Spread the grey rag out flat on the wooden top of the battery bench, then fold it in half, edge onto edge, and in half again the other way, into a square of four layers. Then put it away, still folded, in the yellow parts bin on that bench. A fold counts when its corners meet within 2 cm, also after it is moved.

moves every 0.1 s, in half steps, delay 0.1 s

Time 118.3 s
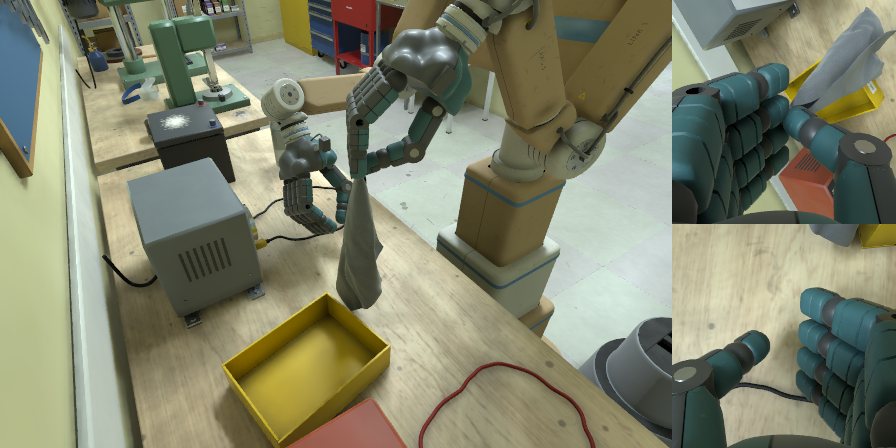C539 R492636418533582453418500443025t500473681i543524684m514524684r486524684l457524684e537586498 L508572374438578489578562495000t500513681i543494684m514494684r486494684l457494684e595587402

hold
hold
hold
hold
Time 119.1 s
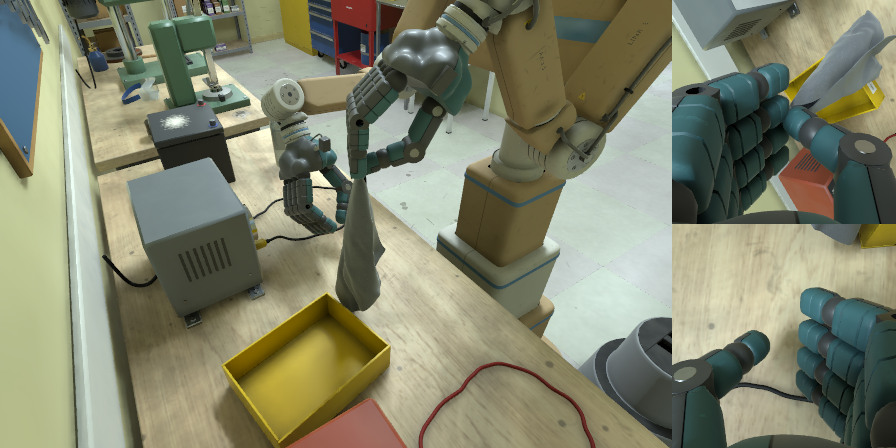C539 R492636418533582453418500443025t500473681i543524684m514524684r486524684l457524684e537586498 L508572374438578489578562495000t500513681i543494684m514494684r486494684l457494684e595587402

hold
hold
hold
hold
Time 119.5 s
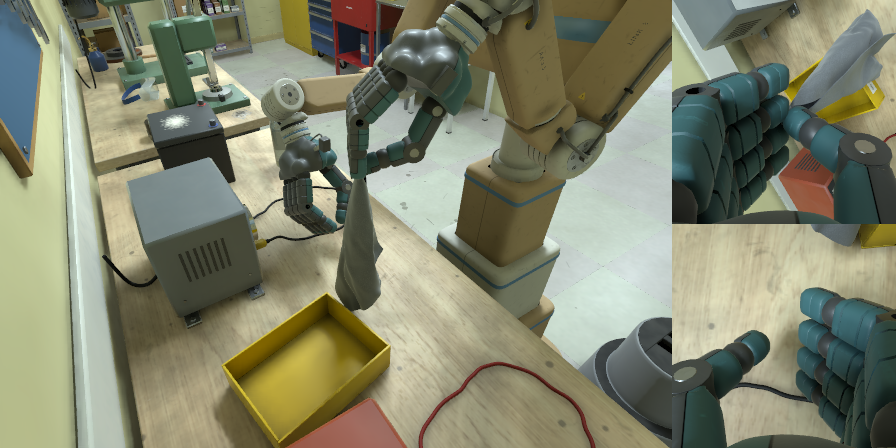C539 R492636418533582453418500443025t500473681i543524684m514524684r486524684l457524684e537586498 L508572374438578489578562495000t500513681i543494684m514494684r486494684l457494684e595587402

hold
hold
hold
hold
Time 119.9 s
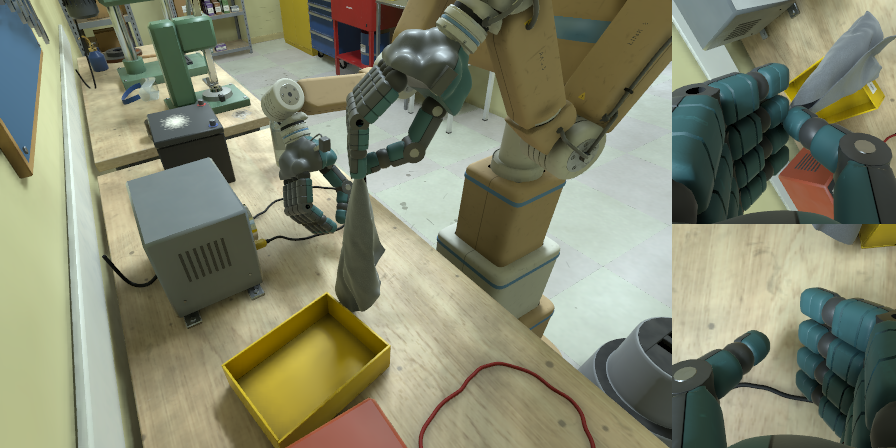C539 R492636418533582453418500443025t500473681i543524684m514524684r486524684l457524684e537586498 L508572374438578489578562495000t500513681i543494684m514494684r486494684l457494684e595587402

hold
hold
hold
R514492499500510494500t500499500
R530486496501524484500t500496500i500504500m500504500r500504500l500504500
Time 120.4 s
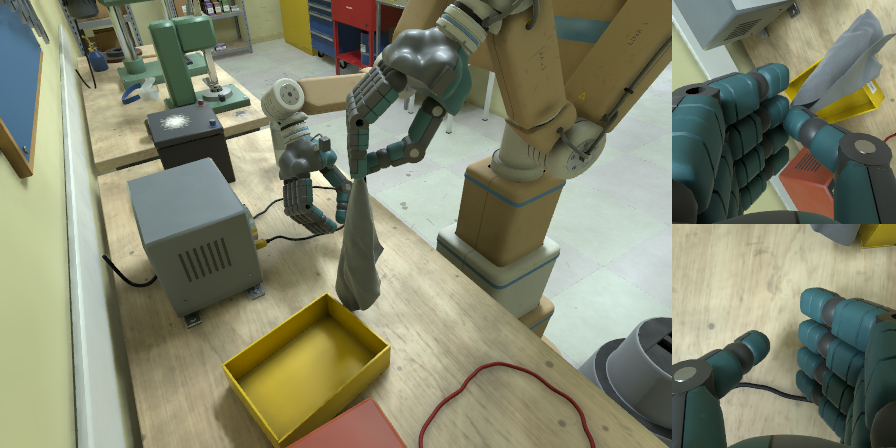C539 R492636418533582453418500443025t500473681i543524684m514524684r486524684l457524684e537586498 L508572374438578489578562495000t500513681i543494684m514494684r486494684l457494684e595587402

R548480494500540472500
R562474491499552462500
R567474489499556456500
R565474487501556456500
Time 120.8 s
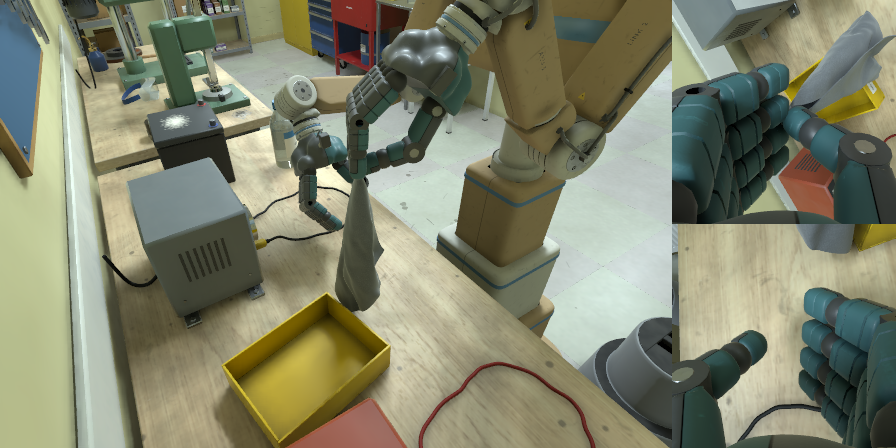C539 R500632417534576444407517467032t500470681i543527684m514527684r486527684l457527684e546590501 L508572374438578489578562495000t500513681i543494684m514494684r486494684l457494684e595587402

R556476478508550451500
R548478468514542447500
R537482457519534440500
R528484452525528436500
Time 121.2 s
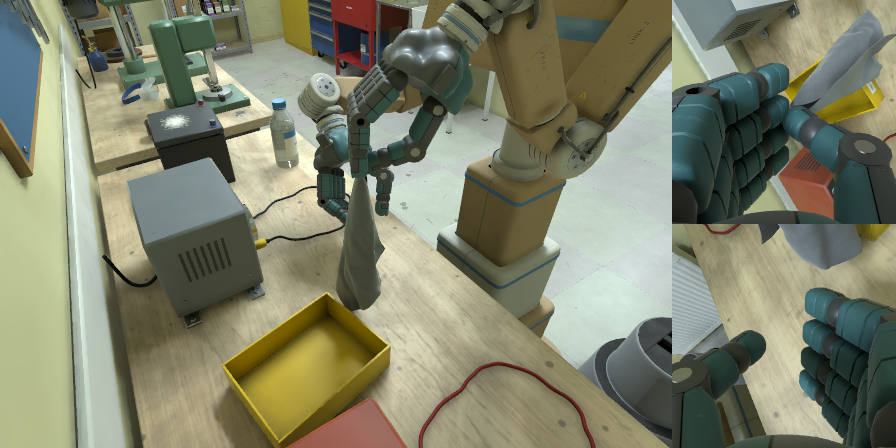C539 R512627412536567435414550504033t500469681i543528684m514528684r486528684l457528684e557593500 L508572375438578489578562495000t500513681i543494684m514494684r486494684l457494684e595587402

R524484448527524436500
R524486450525522436500
R522486452522520444500
R521488454519518456500
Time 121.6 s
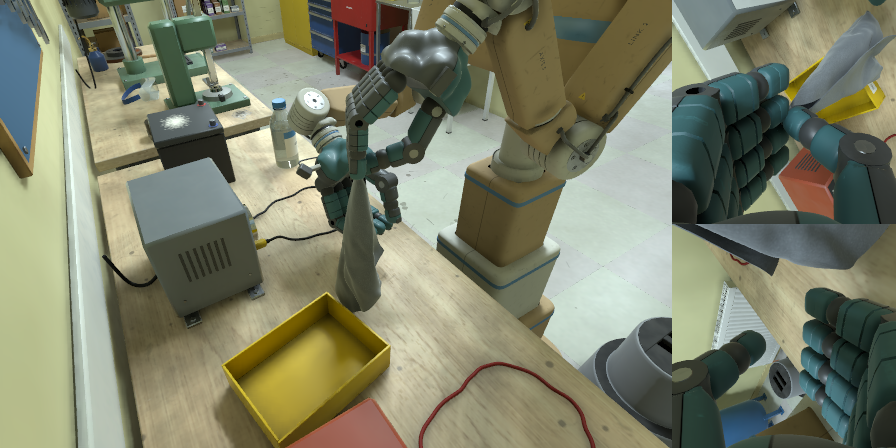C539 R518625400554558439449580531033t500469681i543528684m514528684r486528684l457528684e548589492 L508572374438578489578562495000t500513681i543494684m514494684r486494684l457494684e595587402

R517490457512512473500
R513494459505506488500
R508496467
R504498480
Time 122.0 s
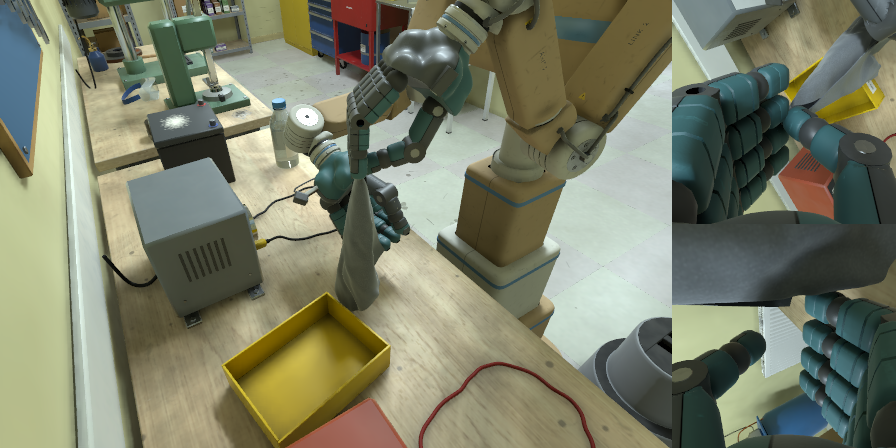C539 R521623390561550439472586543033t500469681i543528684m514528684r486528684l457528684e544584485 L508572374438578489578562495000t500513681i543494684m514494684r486494684l457494684e595587402

R503496492498500502500
hold
hold
hold
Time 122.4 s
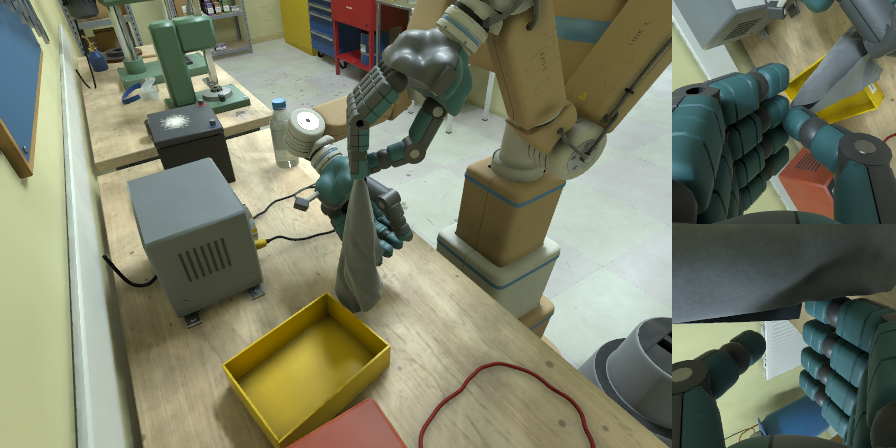C539 R522623387561550439472586543033t500469681i543528684m514528684r486528684l457528684e544583483 L508572374438578489578562495000t500513681i543494684m514494684r486494684l457494684e595587402

hold
hold
R500498504
hold
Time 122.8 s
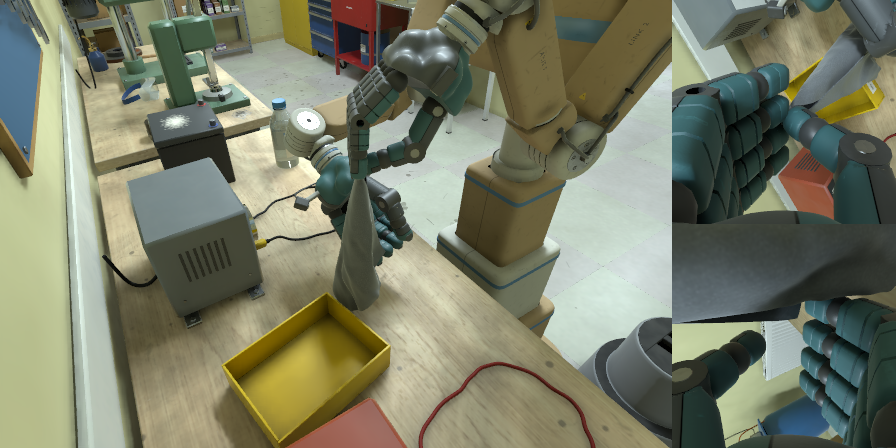C539 R522623387561550439472586543033t500469681i543528684m514528684r486528684l457528684e544583483 L508572374438578489578562495000t500513681i543494684m514494684r486494684l457494684e595587402

hold
hold
hold
hold
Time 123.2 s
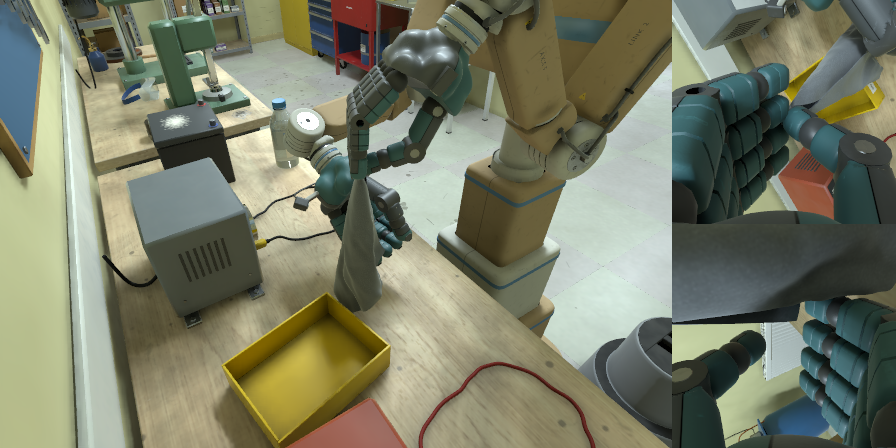C539 R522624387561550439472586543033t500469681i543528684m514528684r486528684l457528684e544583483 L508572374438578489578562495000t500513681i543494684m514494684r486494684l457494684e595587402

hold
hold
hold
hold
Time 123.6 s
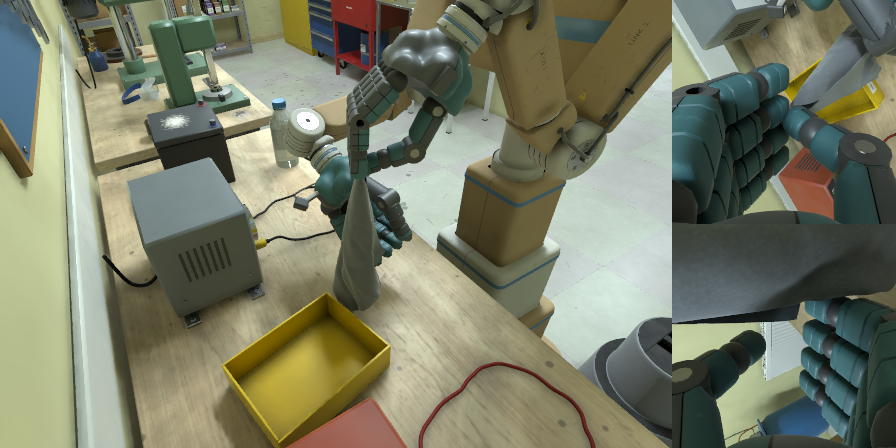C539 R522624387561550439472586543033t500469681i543528684m514528684r486528684l457528684e544583483 L508572374438578489578562495000t500513681i543494684m514494684r486494684l457494684e595587402

hold
R502496502498498502500i500499500m500499500r500499500l500499500
R494500500489492511500
R486502495479484520500
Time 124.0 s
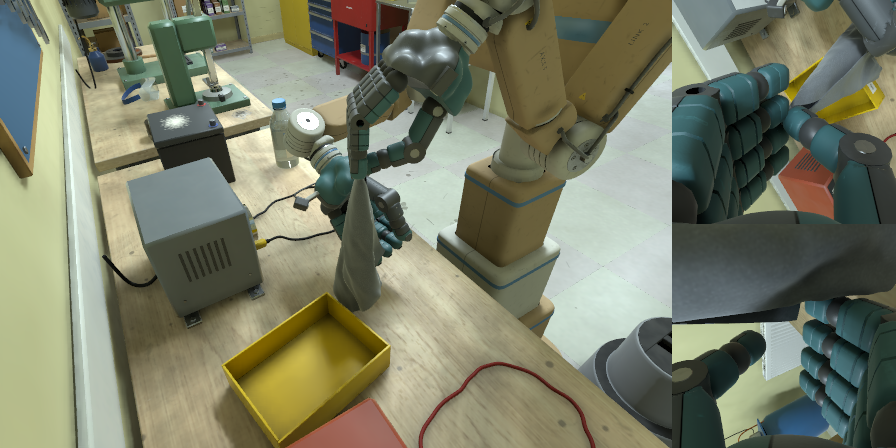C539 R522624387561550439471586542033t500469681i543528684m514528684r486528684l457528684e544583483 L508572374438578489578562495000t500513681i543494684m514494684r486494684l457494684e595587402

R479504492476478524500
R475502490476480524500
R473500490485488515500
R477496490
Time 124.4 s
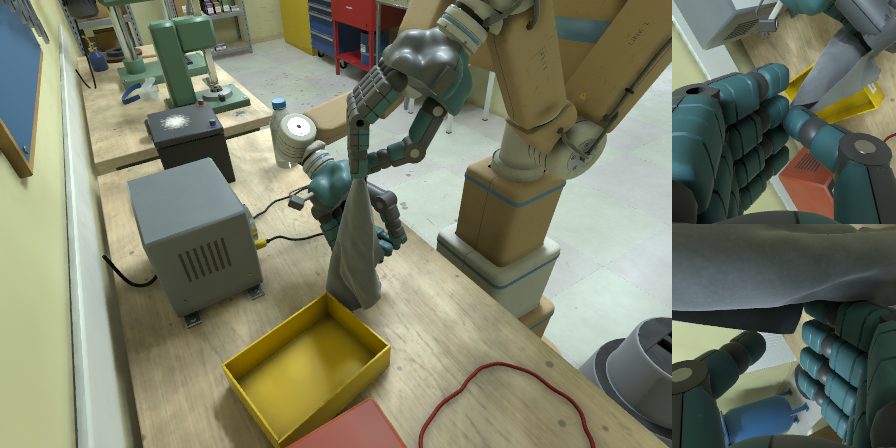C539 R517625385561550439453586523032t500469681i543527684m514527684r486527684l457527684e538580481 L508572374438578489578562495000t500513681i543494684m514494684r486494684l457494684e595587402

R481494491
R488496495
hold
R500496502
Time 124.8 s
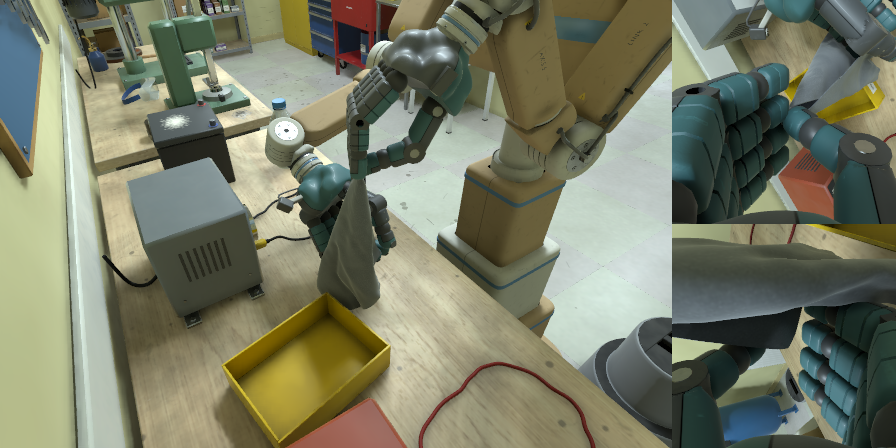C539 R513625383562550439451585520032t500469681i543527684m514527684r486527684l457527684e532575479 L508572374438578489578562495000t500513681i543494684m514494684r486494684l457494684e595587402

hold
hold
hold
hold
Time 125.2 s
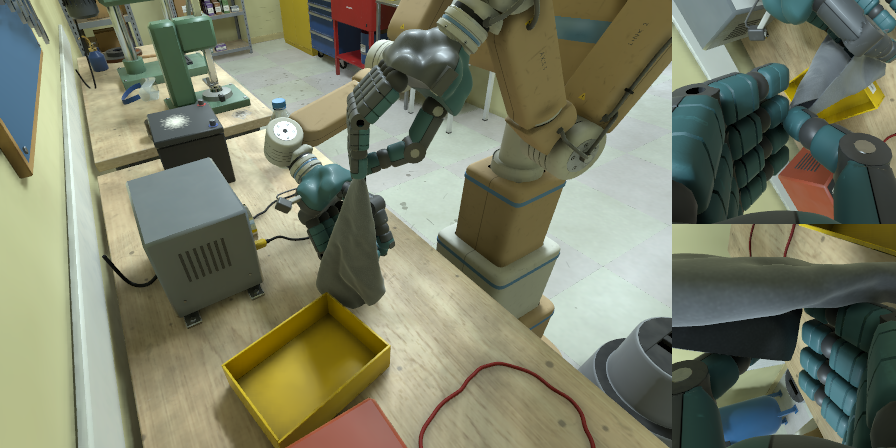C539 R512625383561550439451585520032t500469681i543527684m514527684r486527684l457527684e532575478 L508572374438578489578562495000t500513681i543494684m514494684r486494684l457494684e595587402

hold
hold
hold
hold
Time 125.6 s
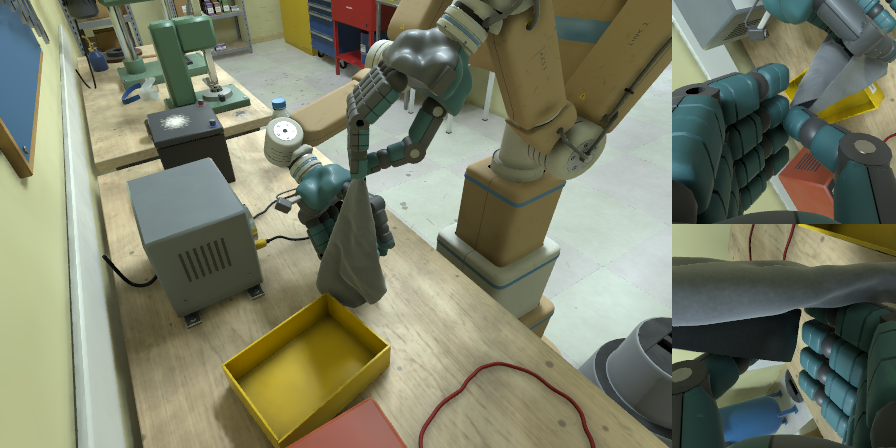C539 R512625383561550439451585520032t500469681i543527684m514527684r486527684l457527684e532575478 L508572374438578489578562495000t500513681i543494684m514494684r486494684l457494684e595587402

hold
R502496506t500502500i500499500m500499500r500499500l500499500
R503496508t500506500i500495500m500495500r500495500l500495500
R501496510
R501496510t500506500i500495500m500495500r500495500l500495500
Rt500506500i500495500m500495500r500495500l500495500
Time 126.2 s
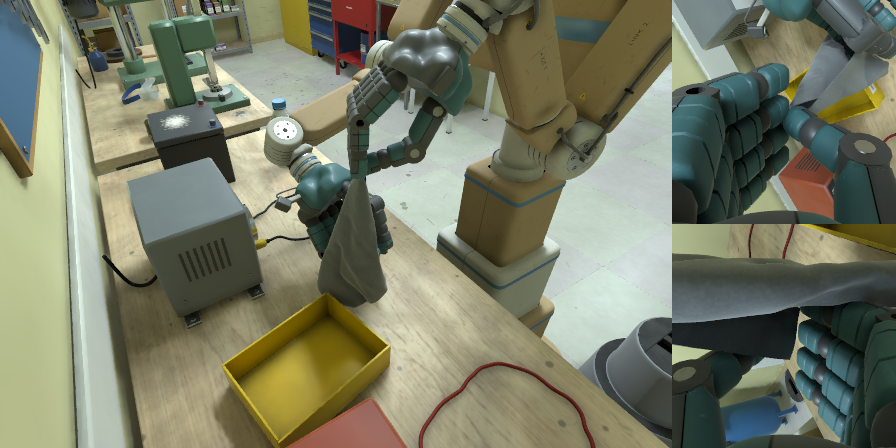C539 R512625384561550439451585520024t500473681i543523684m514523684r486523684l457523684e532575479 L508572374438578489578562495000t500513681i543494684m514494684r486494684l457494684e595587402

Rt500506500i500495500m500495500r500495500l500495500
Rt500506500i500495500m500495500r500495500l500495500
Rt500506500i500495500m500495500r500495500l500495500
Rt500506500i500495500m500495500r500495500l500495500
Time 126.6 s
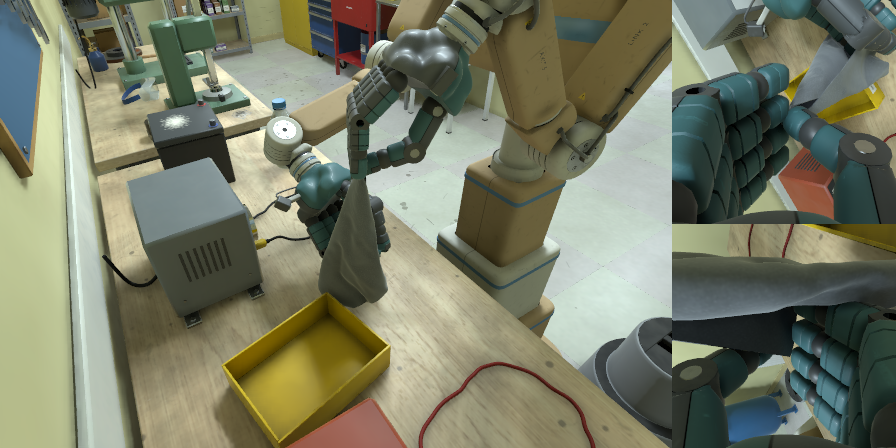C539 R512625384561550439451585520013t500479681i543518684m514518684r486518684l457518684e532575479 L508572374438578489578562495000t500513681i543494684m514494684r486494684l457494684e595587402

Rt500506500i500495500m500495500r500495500l500495500
Rt500506500i500495500m500495500r500495500l500495500
Rt500506500i500495500m500495500r500495500l500495500
Rt500506500i500495500m500495500r500495500l500495500
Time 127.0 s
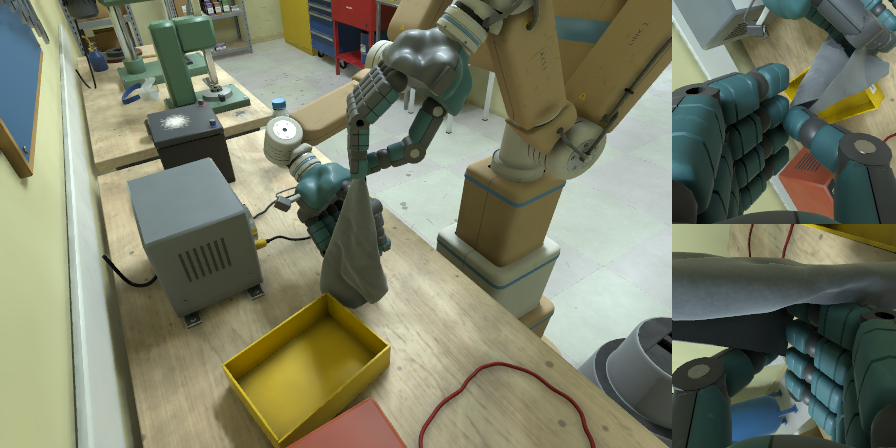C539 R512625384561550439451585520003t500484681i543513684m514513684r486513684l457513684e532575479 L508572374438578489578562495000t500513681i543494684m514494684r486494684l457494684e595587402

Rt500506500i500495500m500495500r500495500l500495500
Rt500506500i500495500m500495500r500495500l500495500
Rt500502499i500497500m500497500r500497500l500497500
Rt500506498i500497499m500497499r500497499l500497499
Rt500510496i500495498m500495498r500495498l500495498
Rt500512496
Rt500511495
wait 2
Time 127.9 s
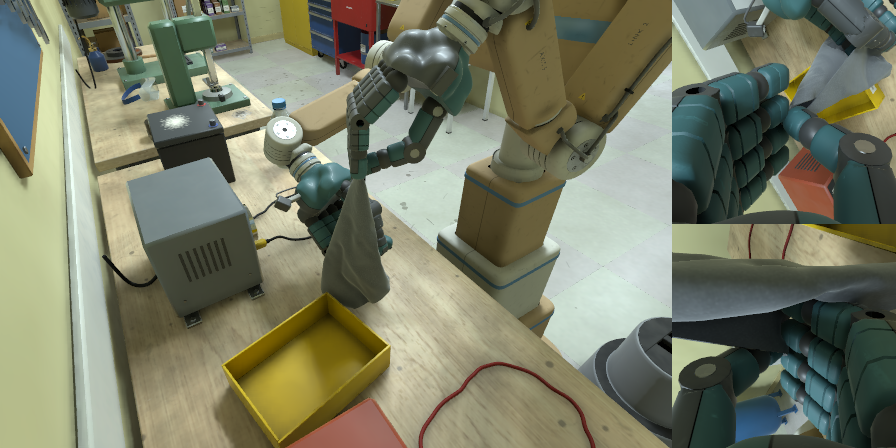C539 R512625384561550439451585520000t500488682i543508684m514508684r486508684l457508684e532575479 L508572374438578489578562495000t500513681i543494684m514494684r486494684l457494684e595587402

R504496504
hold
hold
R504494504
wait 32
R501492510502498506500 L502498502508492501500
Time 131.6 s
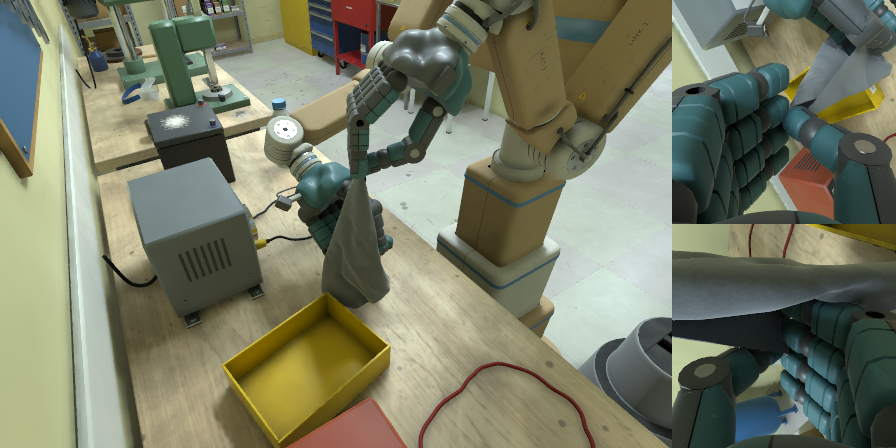C539 R512625384561550439451585520000t500488681i543508684m514508684r486508684l457508684e532576479 L508572374438578489578562495000t500513681i543494684m514494684r486494684l457494684e595587402

R497488518505496514500 L504498500520482500500
R492482531512494523500 L504500500534470501500
R491478541516490529500 L504502498544460503500
R487474545519488535500 L506504496550454502500
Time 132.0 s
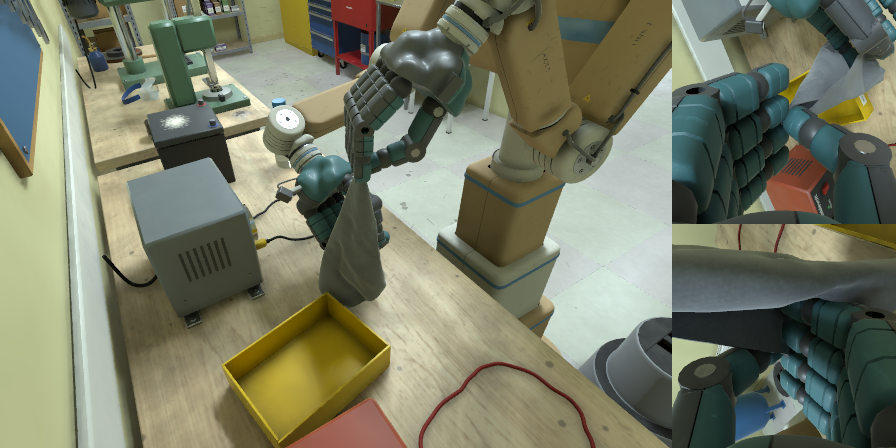C539 R511624387558558443443579523000t500488681i543508684m514508684r486508684l457508684e535578481 L508573374439579492577562514000t500513681i543494684m514494684r486494684l457494684e596586398

R488474547519488537500 L506502496550454500500
R488474547519486537500 L506504496552452500500
R486474547517486535500 L506506496554450500500
R479472542511484533500 L508508497552448498500
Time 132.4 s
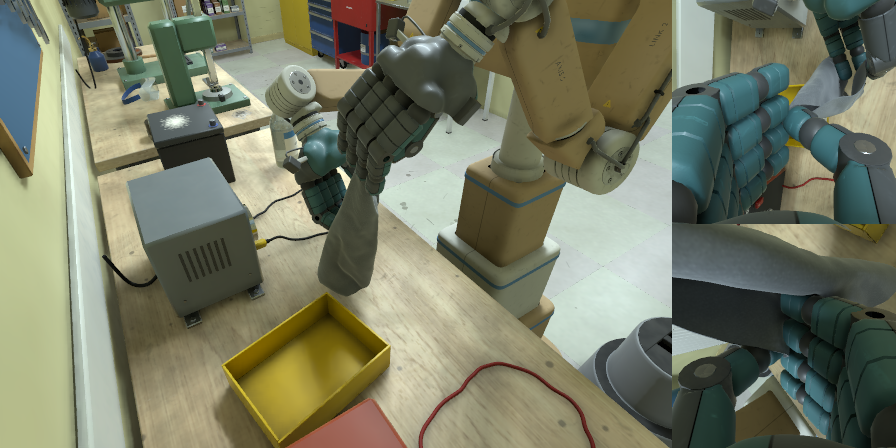C539 R507619397544579456422557526000t500488681i543508684m514508684r486508684l457508684e540580481 L509574372440580501564548560000t500513681i543494684m514494684r486494684l457494684e600585386

R475470534504484532500 L506508498550448494500
R468468531500482530500 L506510500549450490500
R464468529496480528500 L504510500549450488500
R462468527492480527500 L506510498547448486500
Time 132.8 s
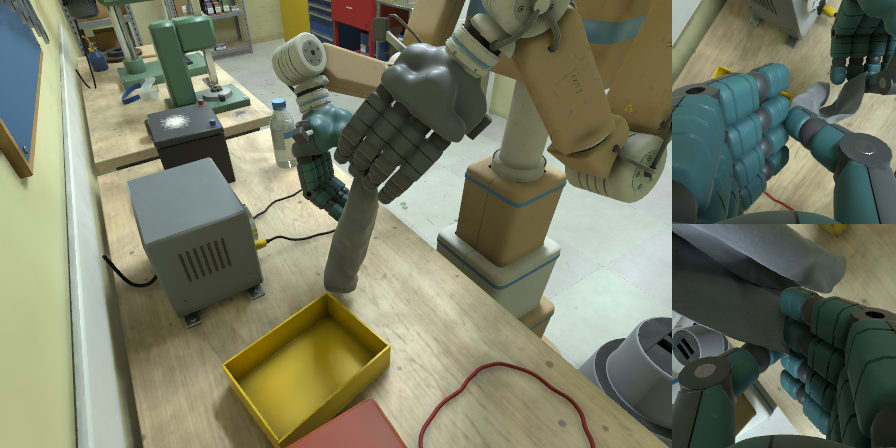C539 R501614405528589464409536519000t500488681i543508684m514508684r486508684l457508684e543581480 L510577371441581509536516592000t500513681i543494684m514494684r486494684l457494684e604584379

R462466527492480527500 L506510498549448484500
R464464525492480527500 L508512499549448484500
R467462521492480525500 L508512499547446484500
R471458514492478521500 L508514499543444483500
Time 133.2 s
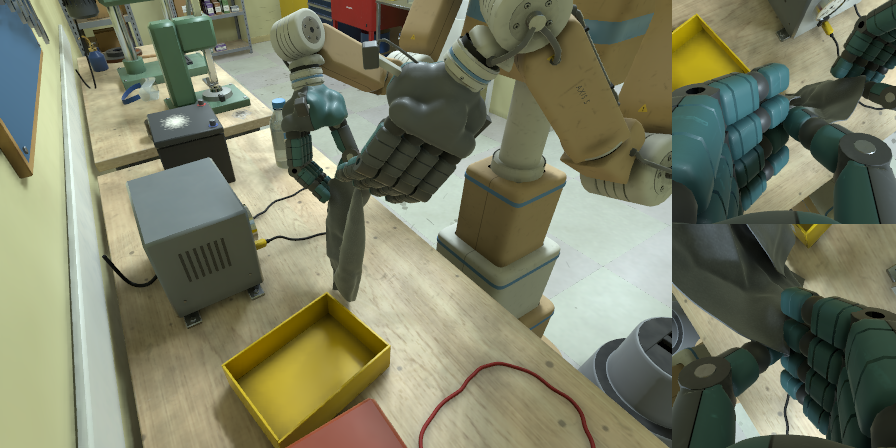C539 R494608409517591462402520505000t500488681i543508684m514508684r486508684l457508684e540582483 L511579371445582516503483598000t500513681i543494684m514494684r486494684l457494684e606582373

R475452508489476515500 L504512500541444481500
R474450506489476511500 L504514502540444477500
R476448506489476511500 L504514502538442477500
R478448504489476511500 L504512502536444477500
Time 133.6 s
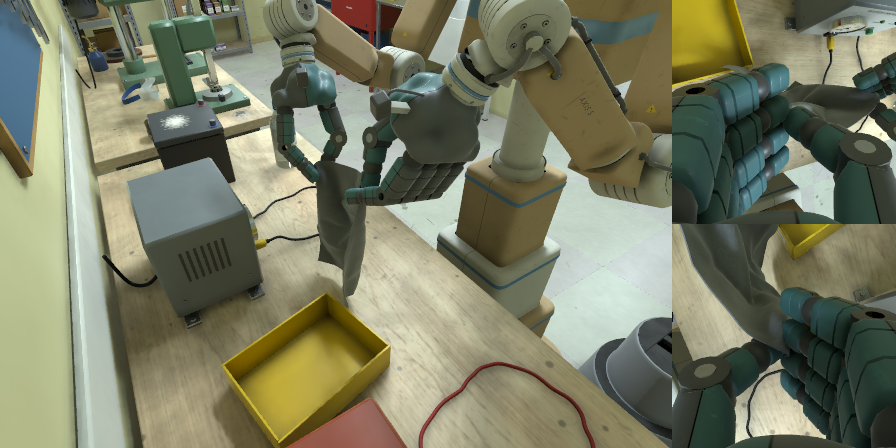C539 R486598411511590457401505485000t500488681i543508684m514508684r486508684l457508684e534580486 L512584370450584522455453576000t500513681i543494684m514494684r486494684l457494684e607581372

R480450504489478509500 L506510502535450479500
R486462503492484507500 L506506500527462484500
R492476503494488504500 L504504502517474489500
R498488502 L502500502508486495500
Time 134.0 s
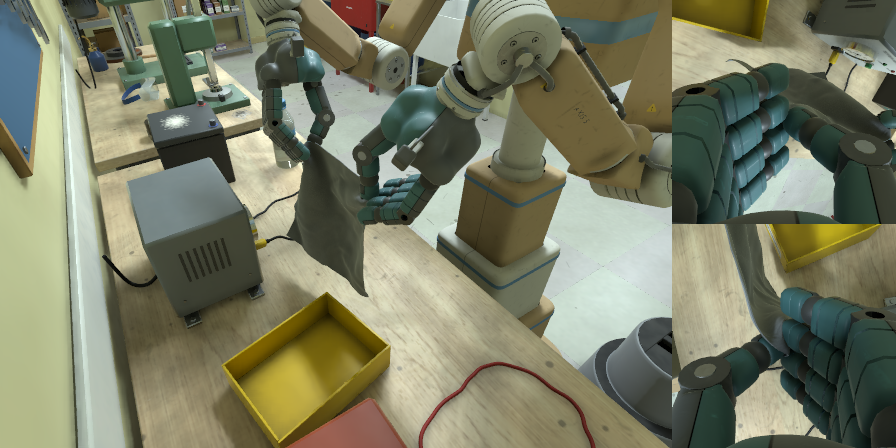C539 R482588411512587452405496470000t500488681i543508684m514508684r486508684l457508684e525576489 L513587370454585526426448542000t500513681i543494684m514494684r486494684l457494684e607580370

L502498504502496498500
hold
hold
hold
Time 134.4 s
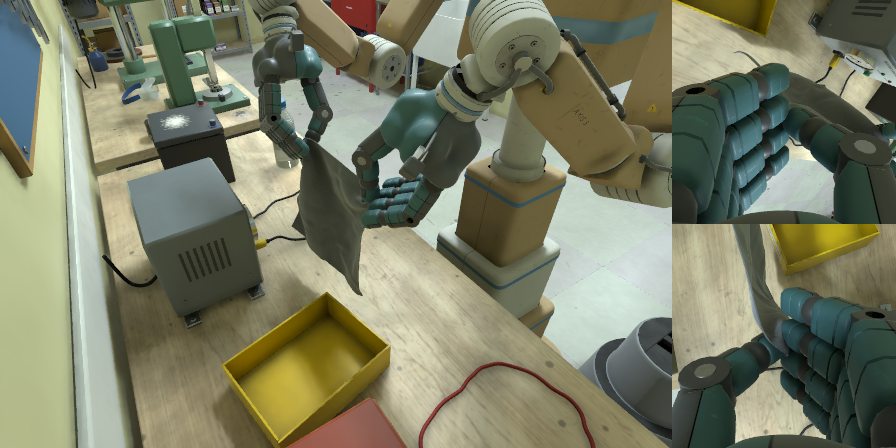C539 R481587411512587452406495467000t500488681i543508684m514508684r486508684l457508684e524575489 L513587370455586526422449535000t500513681i543494684m514494684r486494684l457494684e607580370

hold
R500498502 L500496504
hold
L500496504
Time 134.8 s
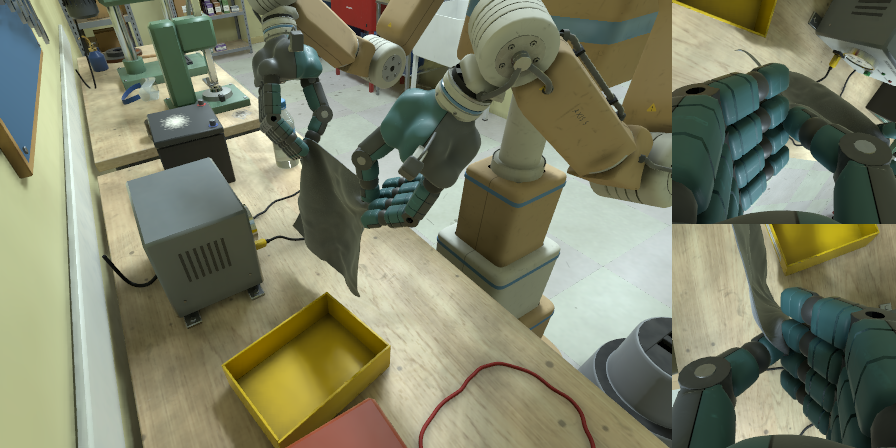C539 R481587411512587452406495467000t500488681i543508684m514508684r486508684l457508684e524575489 L513587370455586526422449535000t500513681i543494684m514494684r486494684l457494684e607580371

hold
hold
hold
hold
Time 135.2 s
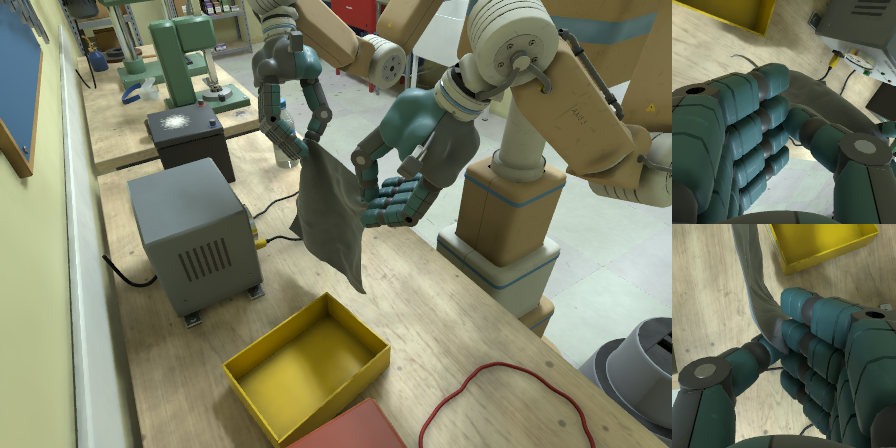C539 R481587411512587452406495467000t500488681i543508684m514508684r486508684l457508684e524575489 L513587370455586526422449535000t500513681i543494684m514494684r486494684l457494684e607580371

hold
hold
hold
hold
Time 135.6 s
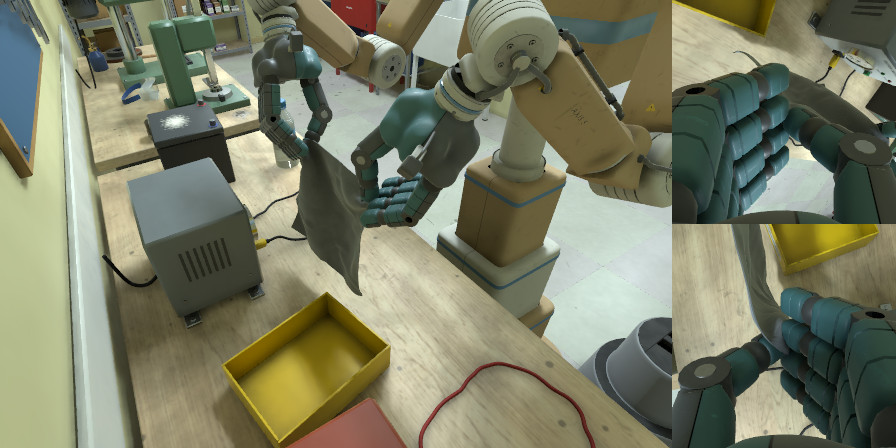C539 R481587411512587452406495467000t500488681i543508684m514508684r486508684l457508684e524575489 L513587370455586526422449535000t500513681i543494684m514494684r486494684l457494684e607580371

hold
hold
hold
hold
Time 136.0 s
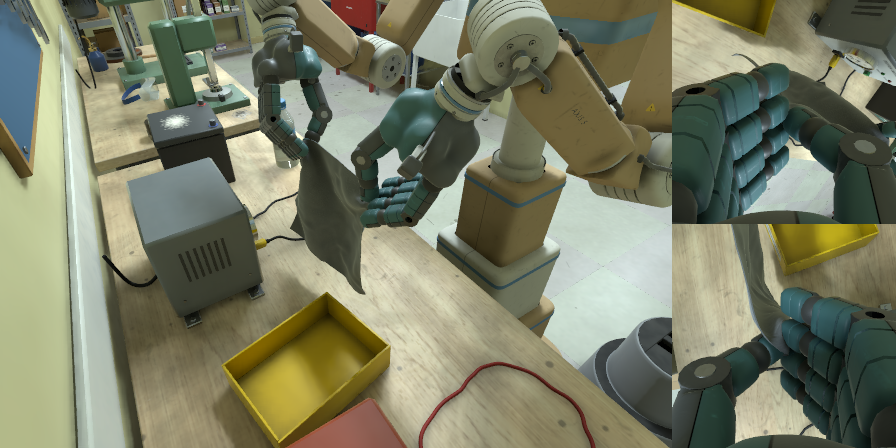C539 R481587411512587452406495467000t500488681i543508684m514508684r486508684l457508684e524575489 L513587370455586526422449535000t500513681i543494684m514494684r486494684l457494684e607580371

hold
hold
hold
hold
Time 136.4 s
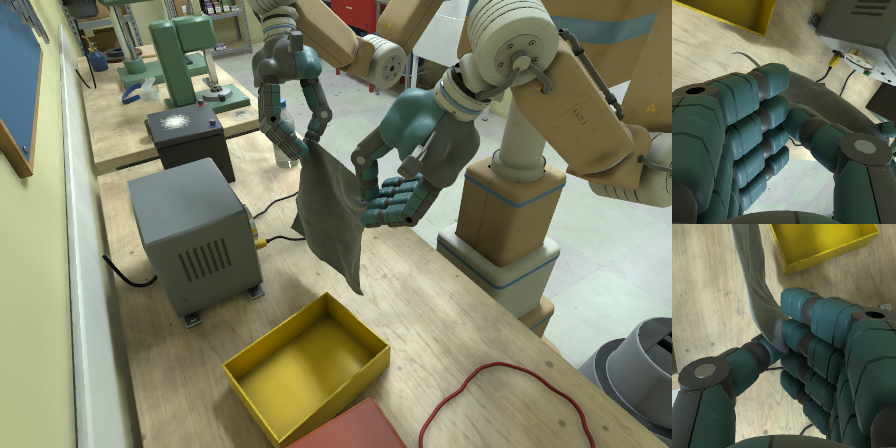C539 R481587411512587452406495467000t500488681i543508684m514508684r486508684l457508684e524575489 L513587370455586526422449535000t500513681i543494684m514494684r486494684l457494684e607580371

hold
R504512506502506502500 L504510506504500496500
R507528510506514504500 L507526510505502490500
R513548511512522503500 L511546513505504486500
R517562515514528503500 L517560519503504484500
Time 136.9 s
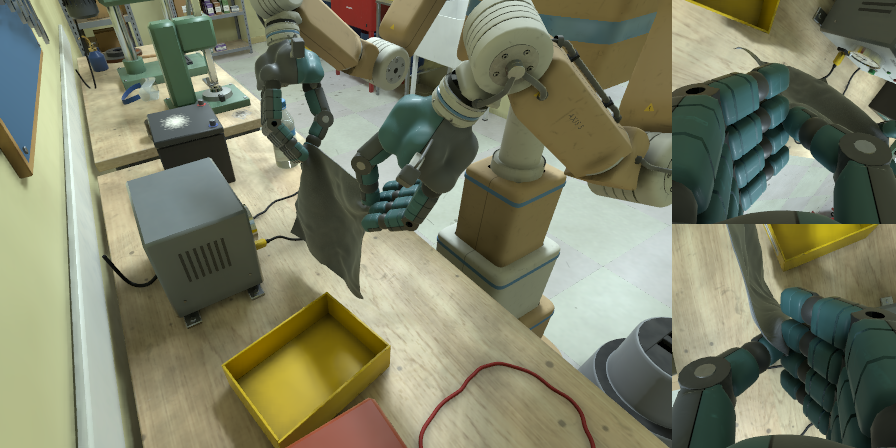C539 R481590412509588453404495472000t500488681i543508684m514508684r486508684l457508684e527577489 L514590370459587528420451535000t500513681i543494684m514494684r486494684l457494684e606581372

R524570520516530495500 L524568526495502486500
R526570528513532485500 L529568532487502491500
R529568532512532479500 L531564538484502495500
R529568536512530477500 L533564540484502495500
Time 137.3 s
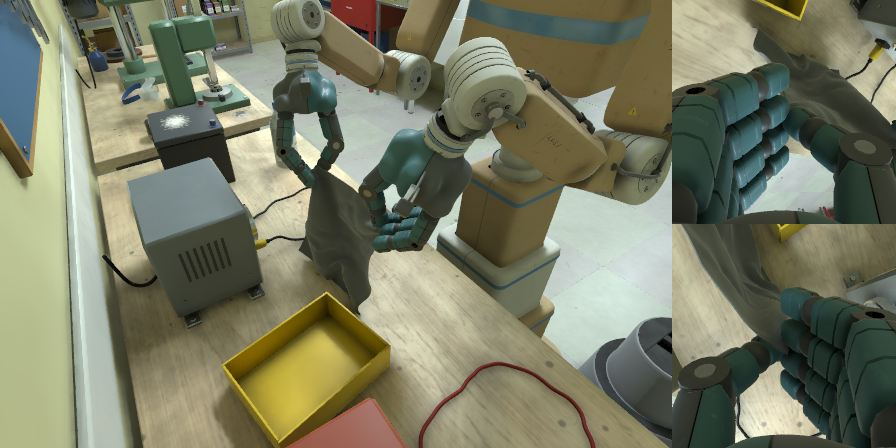C539 R486605415504592461400501493000t500488681i543508684m514508684r486508684l457508684e540583487 L518605375468591527417459538000t500513681i543494684m514494684r486494684l457494684e607587383

R533562534510528479500 L535560539488504495500
R535560535511526481500 L537560537495506492500
R539558537513526483500 L539558537499506492500
R541558537513526483500 L541558539501506492500
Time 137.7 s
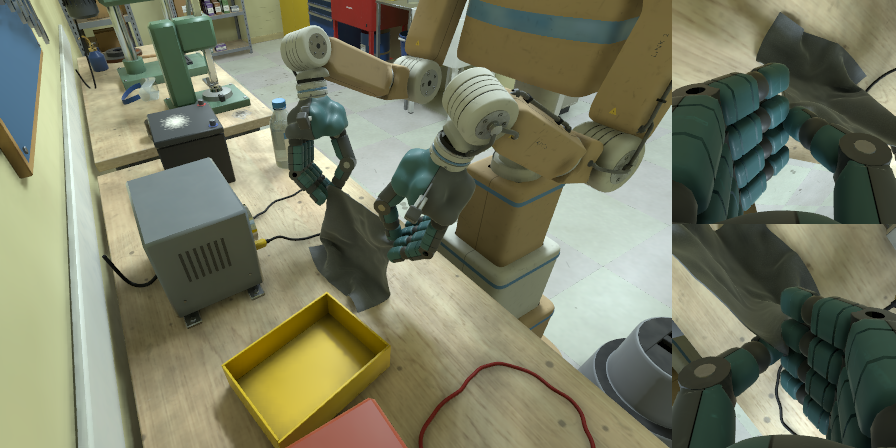C539 R492619423511594468402516515000t500488681i543508684m514508684r486508684l457508684e547588490 L525619383472594520417466544000t500513681i543494684m514494684r486494684l457494684e612593401

R543556537511526483500 L541556539505508492500
R541552541511524481500 L541552541508508493500
R541550543509522481500 L543550541508508495500
R543550543509522481500 L545550541510508497500
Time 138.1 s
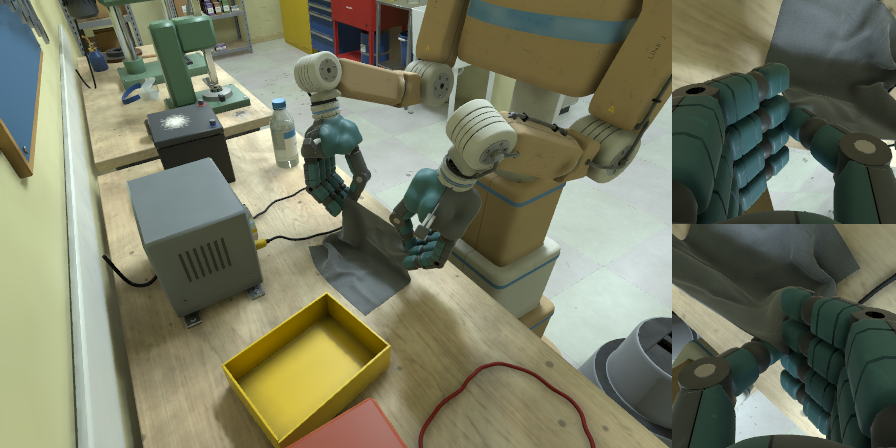C539 R501632431518595473410527535000t500488681i543508684m514508684r486508684l457508684e555591494 L534631391478594525418469547000t500513681i543494684m514494684r486494684l457494684e618596412

R543546539507522483500 L545544539510508499500
R539538533505520488500 L541538535508508503500
R532530530503516492500 L536530529506510506500
R528524524504512496500 L532522526505510508500
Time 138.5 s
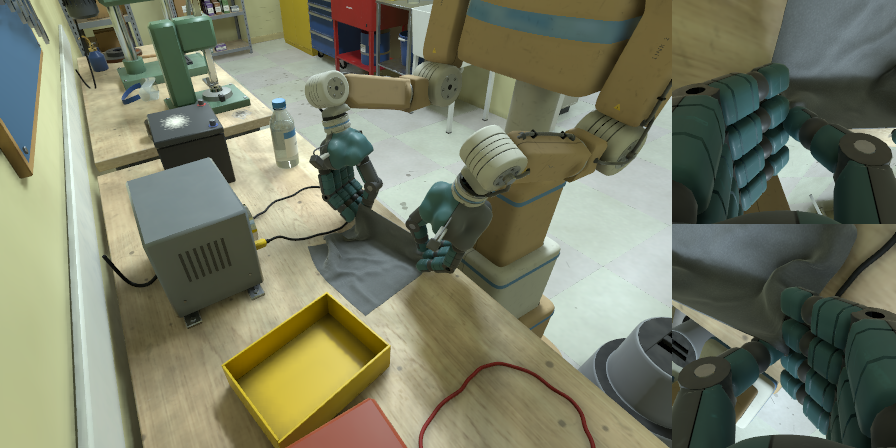C539 R510642439525593474421535550000t500488681i543508684m514508684r486508684l457508684e562594500 L543642399480593532421466550000t500513681i543494684m514494684r486494684l457494684e626597420

R521516518504508498500 L523514518503508508500
R515510513502506498500 L515508513502506506500
R509504507 L509502507
hold
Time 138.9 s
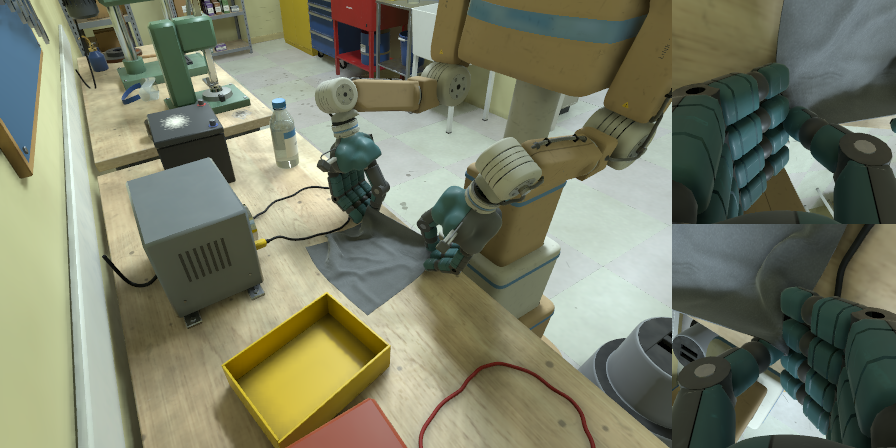C539 R515647443525593474426536557000t500488681i543508684m514508684r486508684l457508684e567596503 L548646403477591536426460554000t500513681i543494684m514494684r486494684l457494684e632597424

hold
hold
hold
L502498500
R502496500
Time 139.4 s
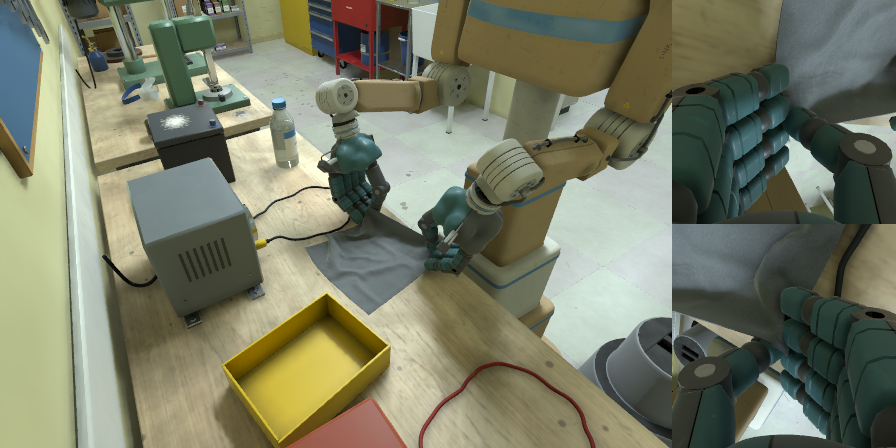C539 R515647443526593474426536557000t500488681i543508684m514508684r486508684l457508684e568596503 L548646403477591536426460554000t500513681i543494684m514494684r486494684l457494684e633597424

L502498500
hold
hold
R504498504t500510496
R509498507t500503497i500502499m500502499r500502499l500502499
